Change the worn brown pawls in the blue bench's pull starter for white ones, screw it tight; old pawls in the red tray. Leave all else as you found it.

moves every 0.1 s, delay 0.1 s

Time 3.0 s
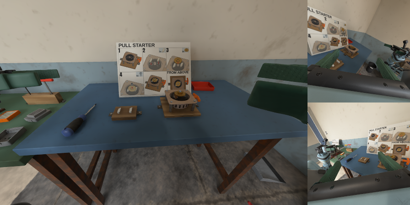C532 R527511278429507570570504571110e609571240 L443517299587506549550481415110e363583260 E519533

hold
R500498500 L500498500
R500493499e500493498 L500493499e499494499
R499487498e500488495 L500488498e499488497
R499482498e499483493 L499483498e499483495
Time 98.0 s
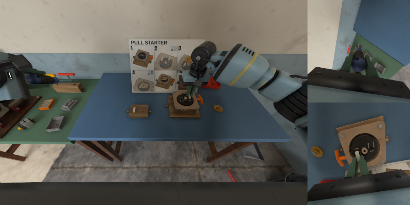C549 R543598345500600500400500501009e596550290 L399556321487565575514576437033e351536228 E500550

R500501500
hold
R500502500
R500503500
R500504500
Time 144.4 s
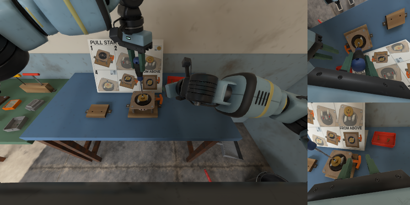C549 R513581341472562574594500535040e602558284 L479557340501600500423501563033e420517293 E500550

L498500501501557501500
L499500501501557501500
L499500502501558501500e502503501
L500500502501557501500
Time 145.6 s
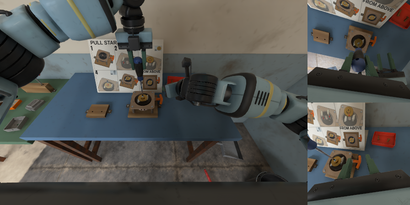C549 R513581341472562574594500535040e603558284 L480557341500600499600500496033e422523295 E500550

L500501500501519500500
L500501500500509500500
Le500496499
hold
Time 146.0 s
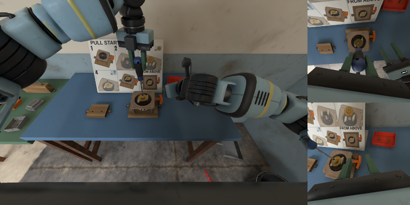C549 R513581341472562574594500535040e603558284 L480557341500600499596500471033e423524296 E500550

hold
L500499500
L500497500500498500500
L500495500500489500500
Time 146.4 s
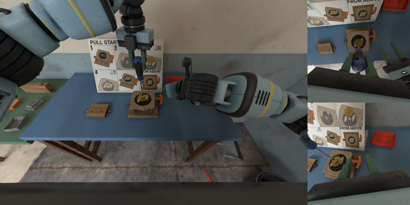C549 R513580341472562574594500535040e603558284 L480556341500600499596500471033e422522295 E500550

L500494500500477500500
L499496500500462500500
L498499500500449500500e496496498
L498500500500444500500
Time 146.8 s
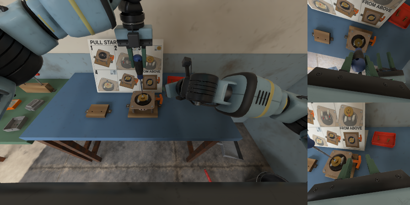C549 R513580341472562574594500535040e602558284 L479555341500600500599500514033e423521295 E500550

L498499499500443500500
L499500498499443500500e498496499
L499500499499443500500
L499499499500442500500
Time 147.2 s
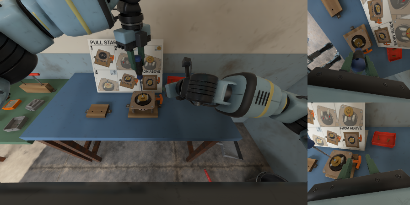C549 R513581341472562574594500535040e603558284 L479555341500600500554500584033e421520294 E500550

L500500498500443500500e498494498
L500500498499443500500
L500499498499443500500
L500500499499442500500e500494498
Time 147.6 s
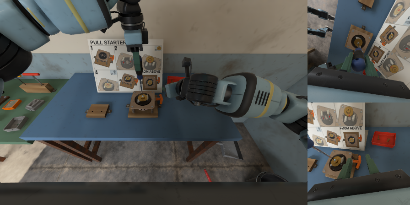C549 R513581341472562574594500535040e602558284 L479555340500600500473500596033e420518294 E500550

L501500499500443500500
L501499499500442500500
L501499498499442500500e501494498
L501500499499443500500
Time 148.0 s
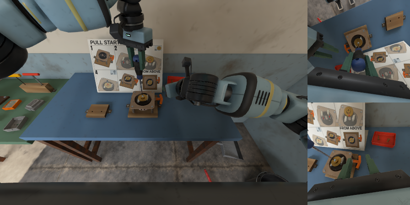C549 R513580341472562574594500535040e603558284 L479555340500600500409500542033e420516293 E500550

L502499500500444500500
L502500501500443500500e502493498
L502500501500442500500
L502499501500443500500
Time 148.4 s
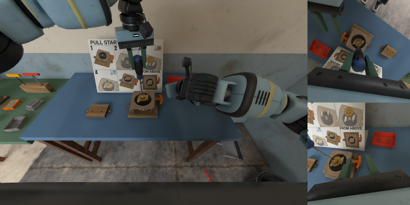C549 R513581341472562574594500535040e603558284 L480555340500600500408500460033e421514292 E500550

L501500501500442500500e502493497
L501500501500443500500
L501500501500447500500
L501501501500462499500
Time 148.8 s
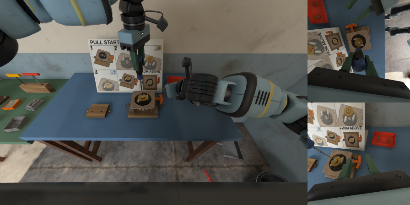C549 R513580341472562574594500535040e603558284 L480555340500600500469500405033e422510291 E500550

L499504501500481500500
L499505500500507500500e499500500
L500504499500528500500e499502501
L500501498500544500500e498505502
